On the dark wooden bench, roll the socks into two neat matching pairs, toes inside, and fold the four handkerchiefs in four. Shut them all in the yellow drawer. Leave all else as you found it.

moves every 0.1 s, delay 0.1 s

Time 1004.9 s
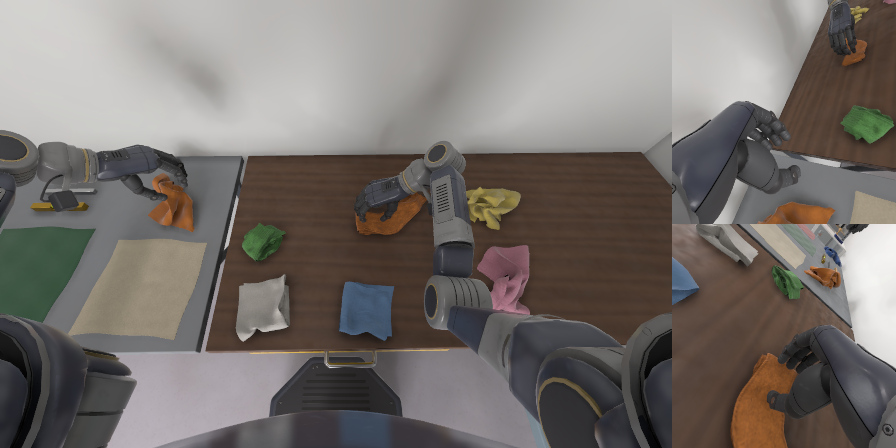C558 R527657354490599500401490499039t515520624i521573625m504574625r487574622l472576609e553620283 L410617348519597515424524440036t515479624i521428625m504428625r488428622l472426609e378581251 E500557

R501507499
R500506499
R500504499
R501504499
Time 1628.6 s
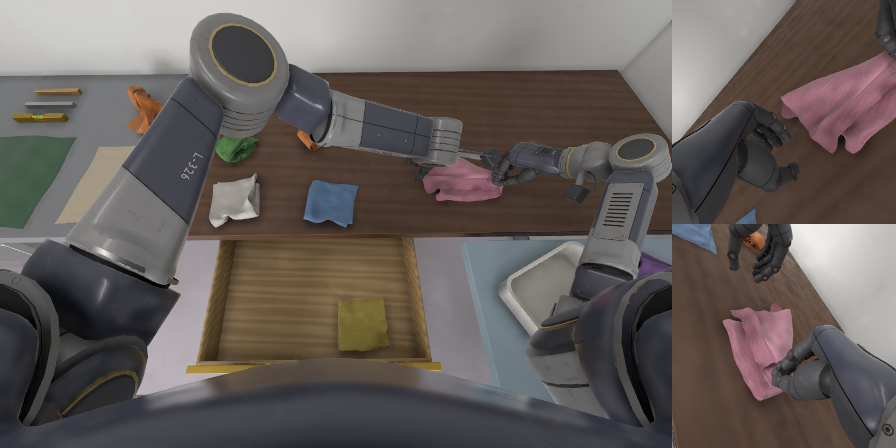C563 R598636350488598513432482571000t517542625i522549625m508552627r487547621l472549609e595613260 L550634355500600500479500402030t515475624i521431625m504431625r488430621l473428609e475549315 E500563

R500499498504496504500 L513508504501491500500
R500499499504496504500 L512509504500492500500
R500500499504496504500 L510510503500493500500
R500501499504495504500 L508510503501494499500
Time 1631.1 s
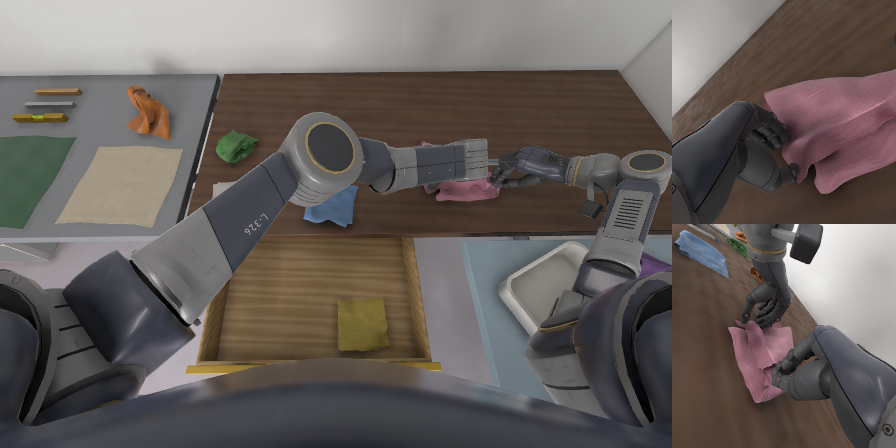C563 R598637350473594521426465558000t517542625i522549625m508552627r487547621l472549609e595612262 L560647359499600500501500400030t515476624i521431625m504431625r488430621l473428609e491565304 E500563

hold
hold
L499498499
hold
L499500499
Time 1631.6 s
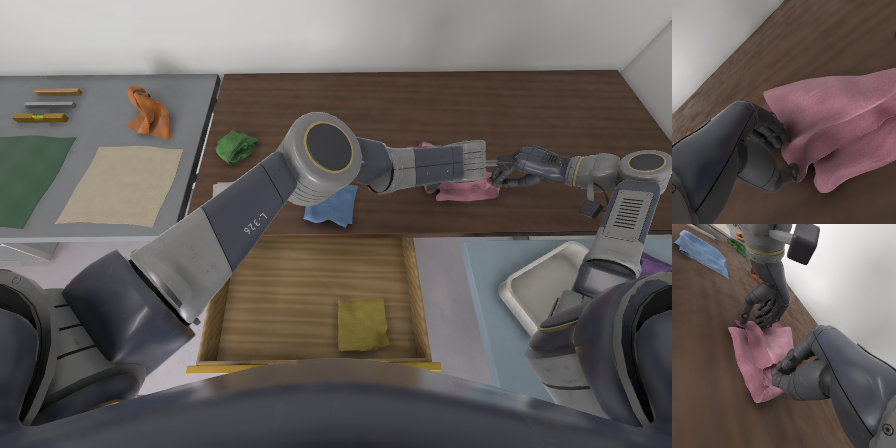C563 R598637350473594521426465558000t517542625i522549625m508552627r487547621l472549609e595612262 L560647358500600500501500400030t515476624i521431625m504431625r488430621l473428609e491565305 E500563

L499502499
hold
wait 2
Lt500496500i500504500m500505500r500504500l500505500
L499501499
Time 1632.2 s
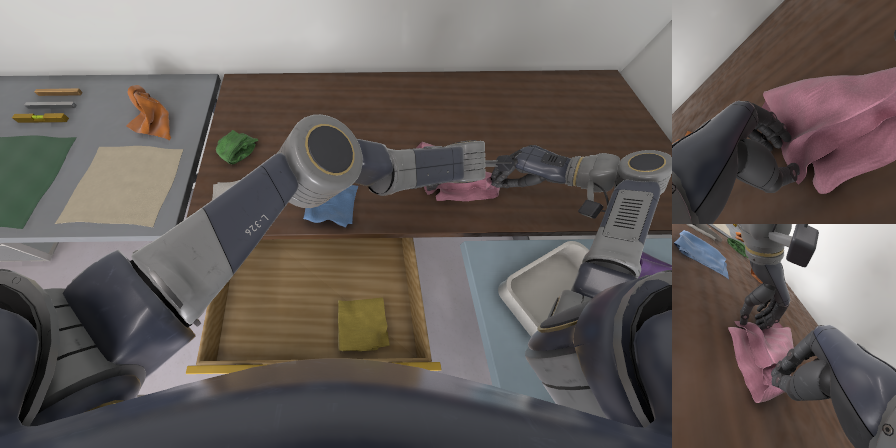C563 R598637350473594521426465558000t517542625i522549625m508552627r487547621l472549609e595612262 L560648359500600500501500400029t515476624i521431625m504431625r488430621l473428609e491566304 E500563

Li500504500m500505500r500505500l500505500
L498502498t500497500i500504500m500505500r500505500l500504500
Lt500497500i500504500m500505500l500504500
Lt500497500i500504500m500505500r500505500l500504500
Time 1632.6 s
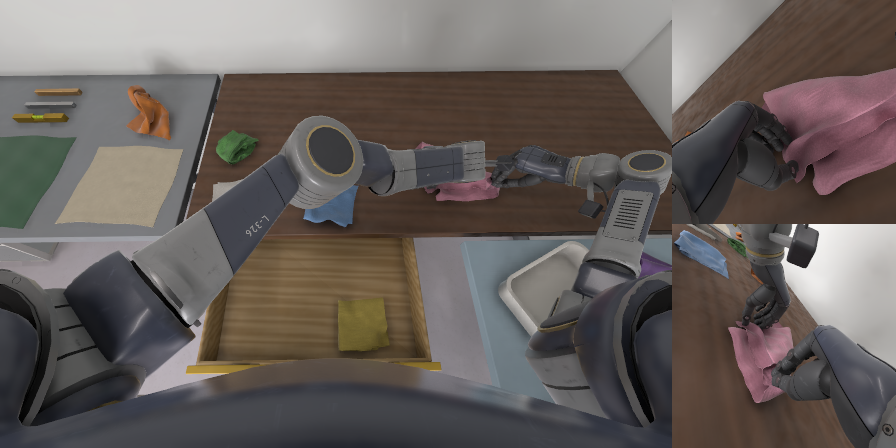C563 R598637350473594521426465558000t517542625i522549625m508552627r487547621l472549609e595612262 L560648359500600500501500400019t515471624i521436625m504438625r488437621l473434609e491566304 E500563

Lt500497500i500504500m500505500r500505500l500504500
L499503497t500496500i500504500m500505500r500505500l500504500
Lt500496500i500504500m500505500r500505500l500504500
Lt500496500i500504500m500505500r500505500l500504500
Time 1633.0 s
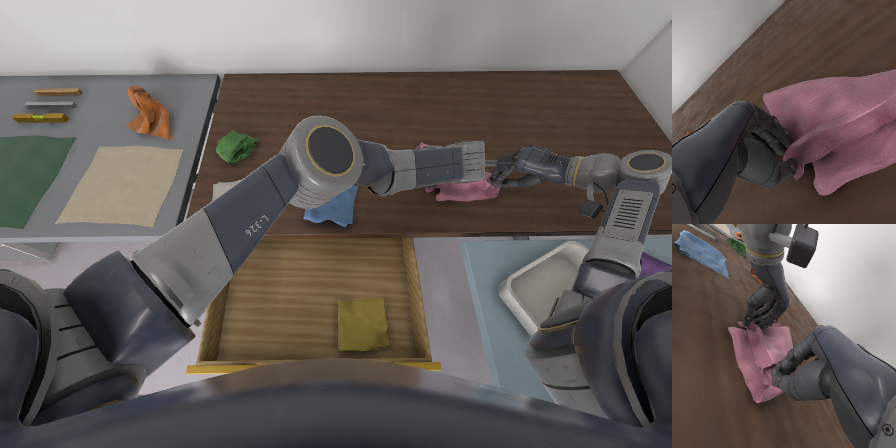C563 R598637350473594521426465558000t517542625i522549625m508552627r487547621l472549609e595612262 L560648359500600500501500400010t515468624i521442625m504444625r488443622l473440609e492566304 E500563

L498503498t500496500i500504500m500504500r500505500l500504500
Lt500495500i500504500m500504500r500505500l500504500
Lt500495500i500504500m500504500r500505500l500504500
Lt500494499i500504500m500504500r500505500l500504500
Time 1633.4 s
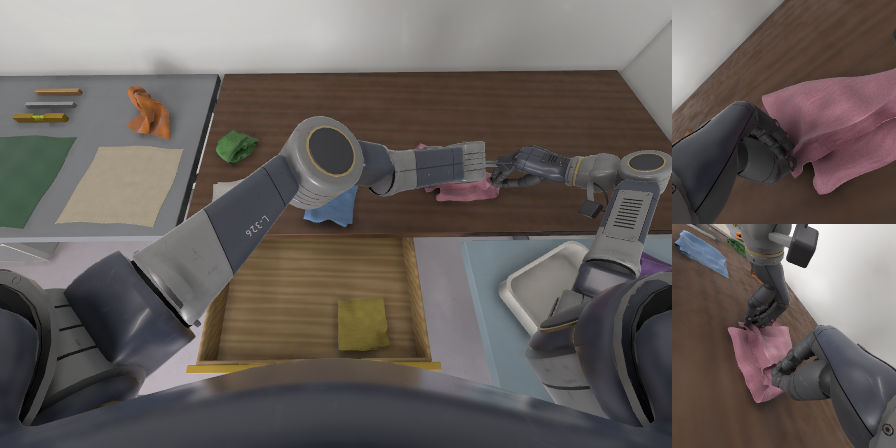C563 R598637350473594521426465558000t517542625i522549625m508552627r487547621l472549609e595612262 L560648359500600500501500400001t514465625i521447625m504450625r488449622l473445609e492566304 E500563

Lt501493500i500504500l500504500
Lt501492499i500505499l500504500
Lt501490497m500502499l500503500
Lt503474489i498514494m501507497
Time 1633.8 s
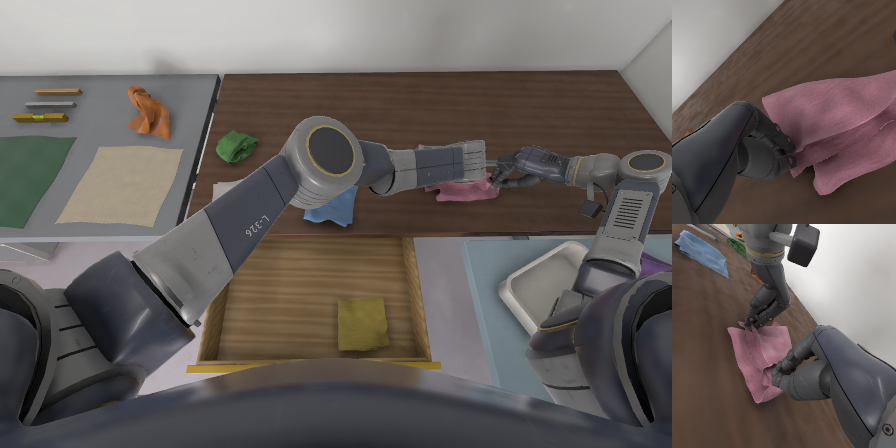C563 R598637350473594521426465558000t517542625i522549625m508552627r487547621l472549609e595612263 L560648359501600500501500400000t514464626i521449626m504452625r488453622l473450609e492566304 E500563

L498503499t505461480i497521490m501511494
Lt507457476i498524488m501512494
L497503499
hold
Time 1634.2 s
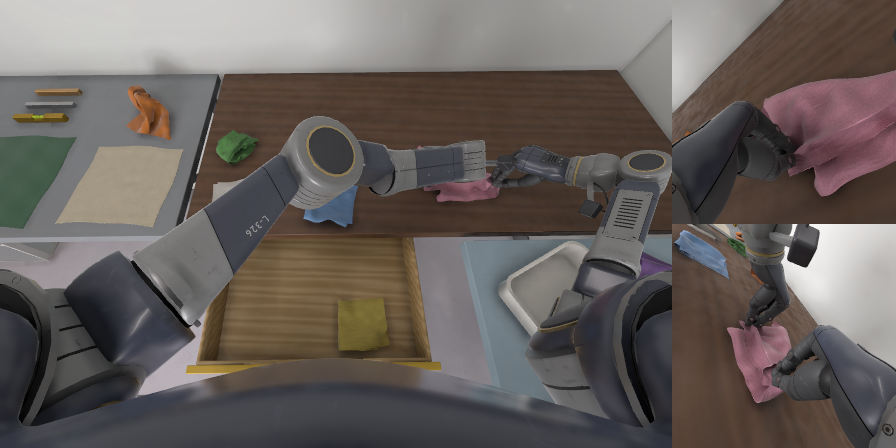C563 R598637350473594521426465558000t517542625i522549625m508552627r487547621l472549609e595612262 L560648359500600500501500400000t514463625i521450626m505453625r488453622l473451609e492566304 E500563

Lt506457476
Lm501511493
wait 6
L498504498
hold
L498503498
hold
hold
hold
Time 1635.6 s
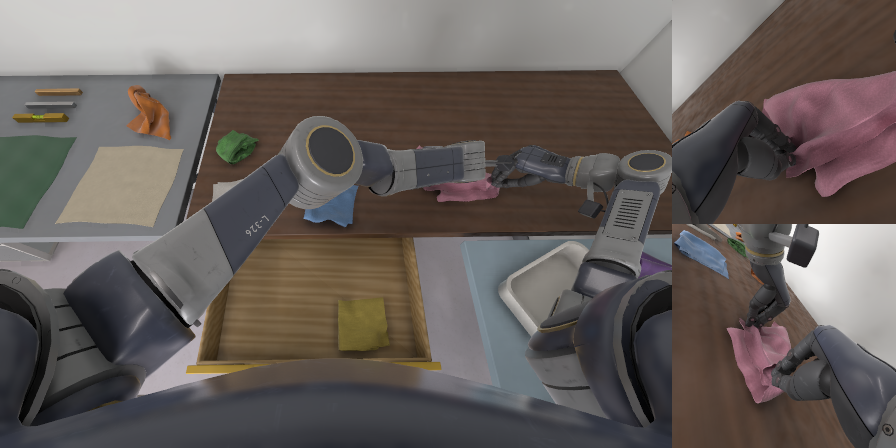C563 R598637350473594521426465558000t517542625i522549625m508552627r487547621l472549609e595612262 L560648359501600500501500400000t515462625i521450626m504454625r488453622l473451609e492566304 E500563

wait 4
L497501498
L497498498500501501500
L497494498
L496490498500501500500
L497486498500502500500
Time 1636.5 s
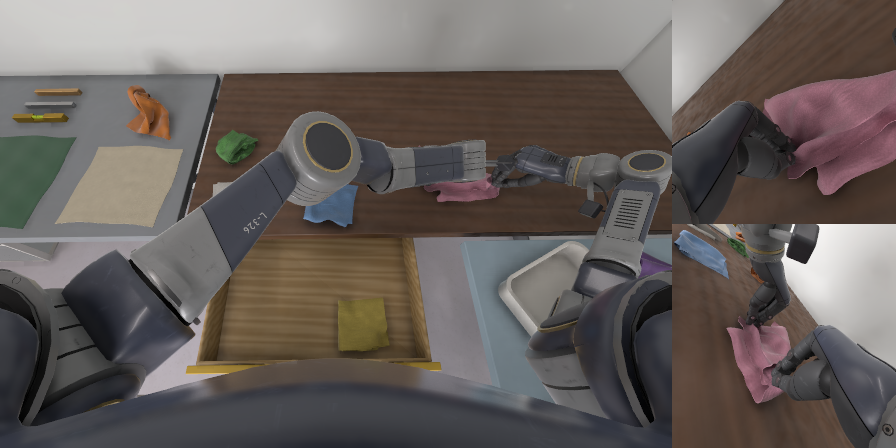C563 R598637350473594521426465558000t517542625i522549625m508552627r487547621l472549609e595612262 L559646358500600500500500400000t514460625i521449626m504454625r488453622l473451609e490564306 E500563

L497484498500502500500
L497486497500502500500
L497488498
L498490498500501500500
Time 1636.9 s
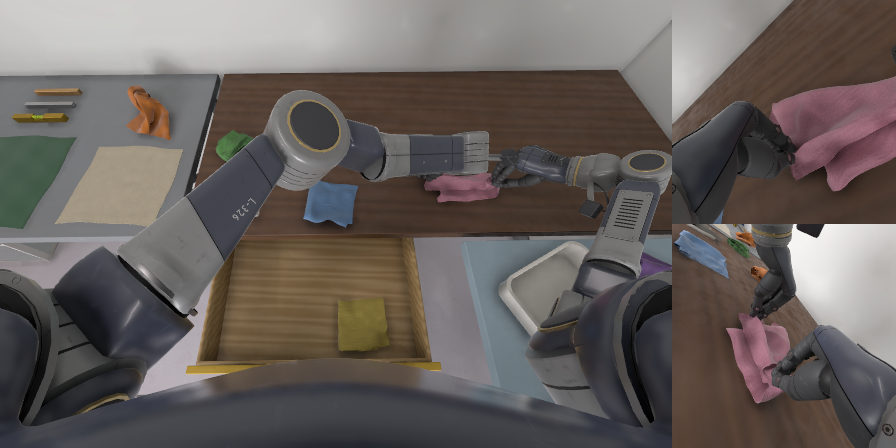C563 R598637350473594521426465558000t517542625i522549625m508552627r487547621l472549609e595612262 L558641358500600500497500400000t514460625i521449626m504454625r488453622l473451609e487560309 E500563

L498492498
L498495499500501501500
hold
L499500498
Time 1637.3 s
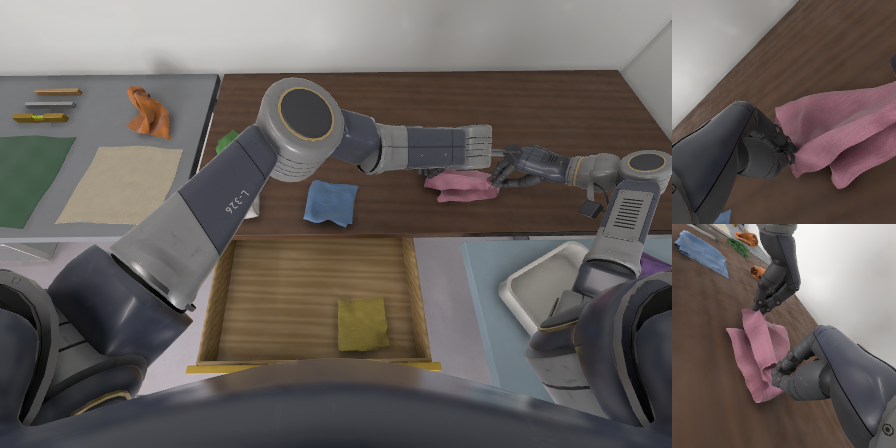C563 R598637350473594521426465558000t517542625i522549625m508552627r487547621l472549609e595612262 L558638358499600500495500400000t514460625i521449626m504454625r488453622l473451609e486558309 E500563

hold
R499498499 L499499499
R498496499 L498496499501500499500
R497493500499500499500 L496492499501501499500
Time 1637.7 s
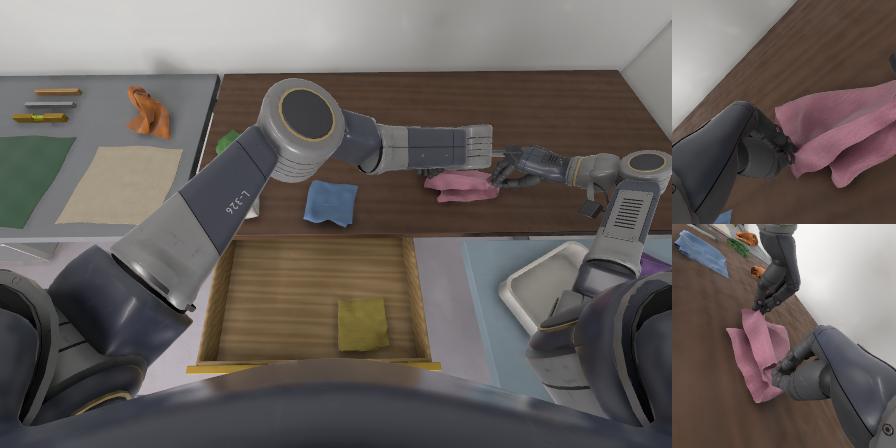C563 R598637350473594521426465558000t517542625i522549625m508552627r487547621l472549609e595612262 L558638358499600500495500400000t514460625i521449626m504454625r488453622l473451609e486558309 E500563

R496491500 L495490499502501500500
R495490500500501499500 L496489499502501500500e498491502
R495489500 L496489499501501499500e496489503
R496488500 L496488498501502499500
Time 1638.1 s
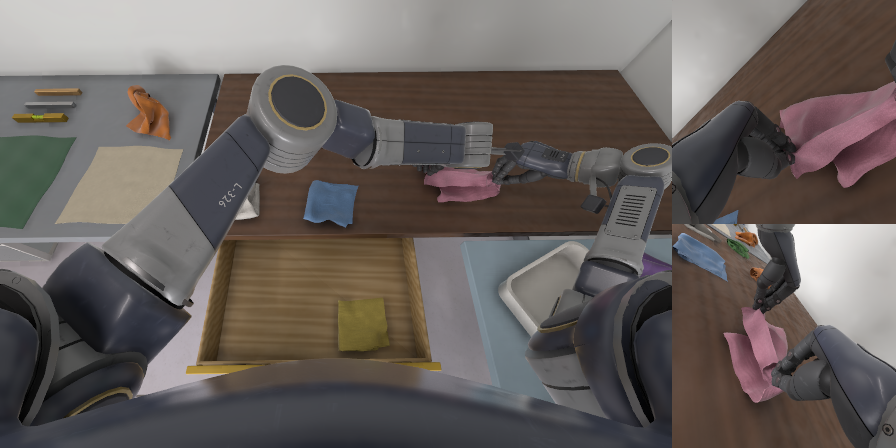C563 R597633350474594521426467559000t517542625i522549625m508552627r487547621l472549609e595611262 L557634358500600502494502400000t514460625i521449626m504454625r488453622l473451609e483553311 E500563

R495487501499501499500 L495487498502502500500
R494487502 L494486499502502500500
R494486502 L494485499502502499500
R494484502499501499500 L494484499502502499500
